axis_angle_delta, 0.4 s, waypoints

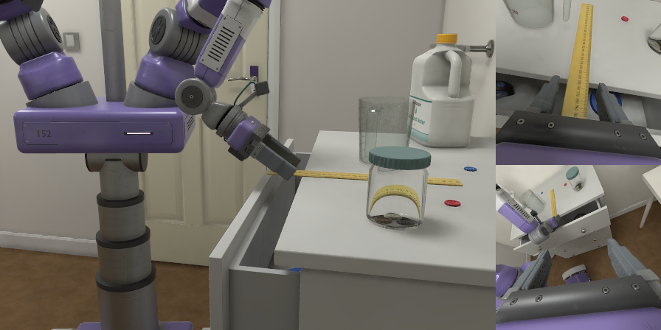R 456 -17 292, 4 77 -63, 92 -28 -28, 94. L 324 412 14, 19 80 -57, 97 -23 0, 62. Camera 1184 319 246, -97 2 -26, 2 100 0

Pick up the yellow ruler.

right position: 0.0 0.0 0.0
left position: -0.1 0.2 -0.2; rotation: -0.43 0.33 -0.84 0.4; gripper: 0.9
